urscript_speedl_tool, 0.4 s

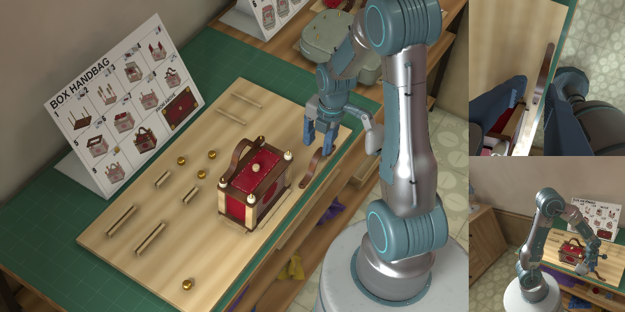R 229 1300 1127, 0 100 1, 81 0 -58, 36. Camera 1404, 0 76 65, 100 0 0

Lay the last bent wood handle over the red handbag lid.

speedl(in_tool([-0.002, -0.005, 0.065, 0.00, 0.00, -0.01]), a=5)
rq_move(152)
